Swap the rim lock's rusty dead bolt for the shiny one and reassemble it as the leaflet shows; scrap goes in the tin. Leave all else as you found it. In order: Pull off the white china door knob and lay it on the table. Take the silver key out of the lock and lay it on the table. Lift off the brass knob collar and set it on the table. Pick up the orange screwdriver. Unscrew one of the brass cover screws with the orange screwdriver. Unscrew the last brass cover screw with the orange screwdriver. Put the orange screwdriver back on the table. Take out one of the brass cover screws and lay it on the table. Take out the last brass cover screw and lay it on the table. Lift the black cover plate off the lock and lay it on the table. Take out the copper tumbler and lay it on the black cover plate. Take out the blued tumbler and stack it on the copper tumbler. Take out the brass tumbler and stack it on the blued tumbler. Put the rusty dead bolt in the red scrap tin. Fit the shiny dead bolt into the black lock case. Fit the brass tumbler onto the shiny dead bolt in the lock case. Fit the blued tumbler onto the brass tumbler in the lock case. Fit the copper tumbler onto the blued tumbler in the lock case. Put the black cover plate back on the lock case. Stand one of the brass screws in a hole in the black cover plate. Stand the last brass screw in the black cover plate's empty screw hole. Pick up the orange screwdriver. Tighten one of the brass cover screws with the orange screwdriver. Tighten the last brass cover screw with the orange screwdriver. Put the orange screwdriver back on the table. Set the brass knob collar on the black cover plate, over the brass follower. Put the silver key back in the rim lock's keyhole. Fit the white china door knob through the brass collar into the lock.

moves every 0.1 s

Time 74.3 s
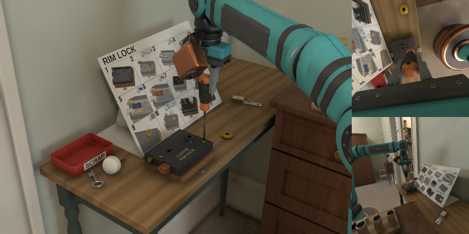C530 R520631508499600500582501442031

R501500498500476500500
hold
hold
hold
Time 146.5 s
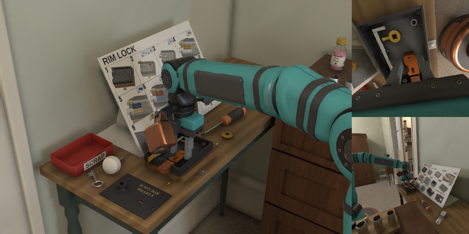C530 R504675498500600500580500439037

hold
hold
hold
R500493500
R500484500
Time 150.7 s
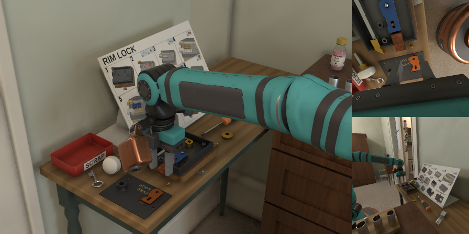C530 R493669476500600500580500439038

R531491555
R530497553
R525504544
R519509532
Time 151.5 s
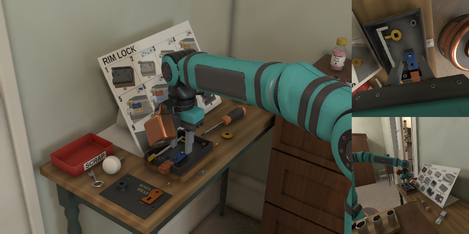C530 R505670498500600500580500439038

hold
hold
R500504499
R500510500
R500514500
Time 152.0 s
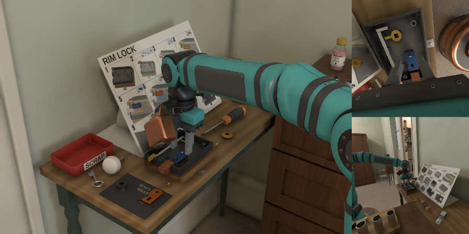C530 R504671498500600500580500439038

R501514500
R501510499
hold
hold
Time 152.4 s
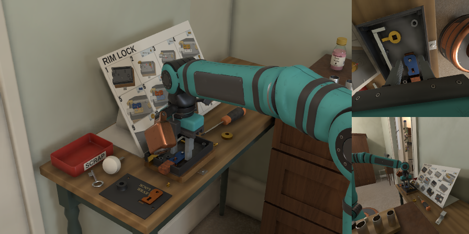C530 R505676498500600500580500439038

hold
R500499499500499500462
hold
hold
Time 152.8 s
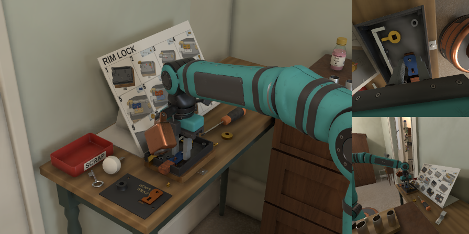C530 R505676498500600500580500440027

hold
R501497500
R501489500
R501480500
R500474498
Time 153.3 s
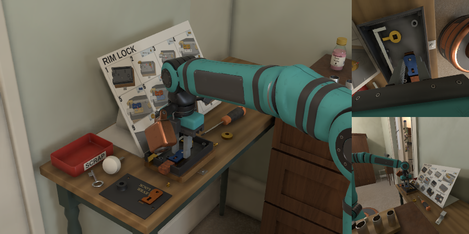C530 R505673498500600500580499440027

R498473495
R493479484
R486486472
R478495458
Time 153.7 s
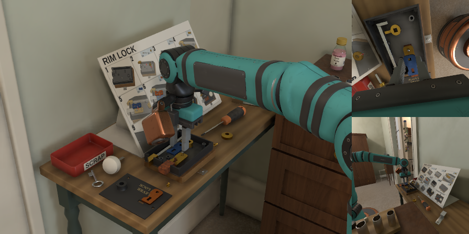C530 R503667495500600500580500440027

R473503449
R471512445
R472519446500500501500
R475527453
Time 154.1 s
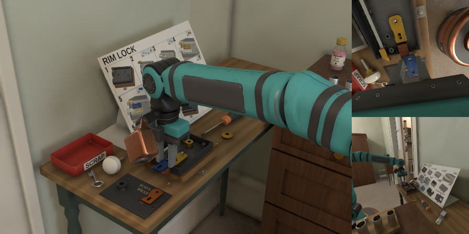C530 R494669477501600500580500440027

R480532461
R487533474
R494528485
R498518494
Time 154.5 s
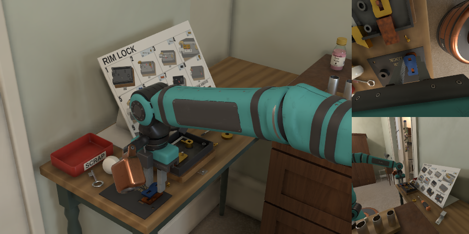C530 R488679468500600500580500440027

hold
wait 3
R501499499500500500511
hold
hold
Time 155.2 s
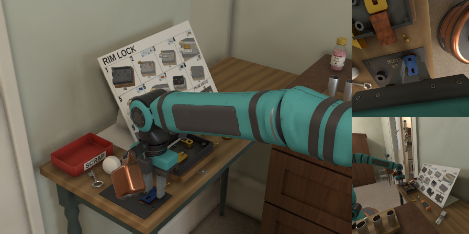C530 R488682467500600500580500440027

hold
hold
hold
R501492500
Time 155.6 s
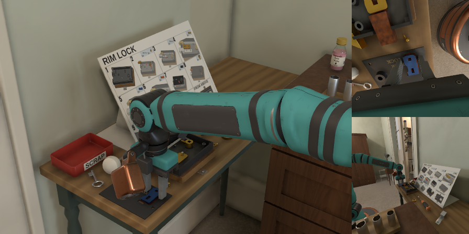C530 R488682467500600500580500440038

R501480500
R502470501
R503467502
R508470511
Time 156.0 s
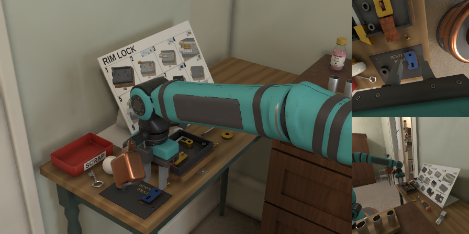C530 R488674467500600500580500440038

R515475525
R523481540
R529486551
R531492555
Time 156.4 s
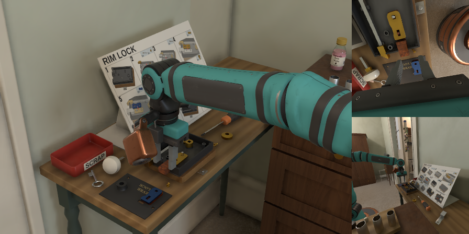C530 R495668480500600500580500440038

R532497555
R528503548
R522509537
R514510524
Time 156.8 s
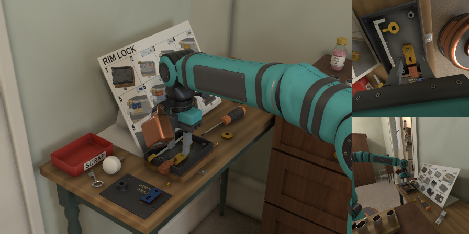C530 R503670496500600499580500440038

hold
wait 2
R501499500
hold
R501500500
